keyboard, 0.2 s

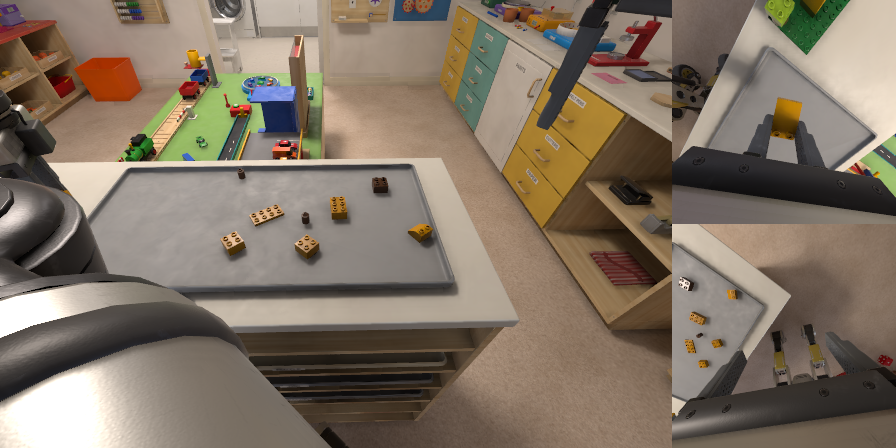R 228 112 202, 0 100 0, 76 0 -65, 110. L -424 295 338, 1 100 0, -42 0 91, 30. Base. Head 40 46. Camera 429, 0 72 70, 100 0 0

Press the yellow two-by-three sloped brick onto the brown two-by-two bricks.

L> a45 r5 s15 e6 x29
